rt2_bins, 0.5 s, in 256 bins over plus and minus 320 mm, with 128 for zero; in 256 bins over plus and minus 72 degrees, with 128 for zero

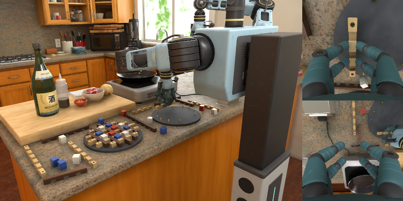R 405 -250 322, 0 0 -100, 0 100 0, 28, tips 19 -22 132, 19 22 131, -19 22 131, -19 -22 131. L 432 -34 54, 0 0 -100, -100 -4 0, 8, tips 19 12 130, 19 -12 130, -19 -12 130, -19 12 130. Base. Camera -427 784 469, 73 -61 -32, -65 -76 -2

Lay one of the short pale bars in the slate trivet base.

0 128 128 128 128 128 128 192 128 128 128 128 128 128 128 128 128 128 128 128 128 128 126 128 127 127 255 128 128 128 128 129 128 128 128 128 128 128 128 128 128 128
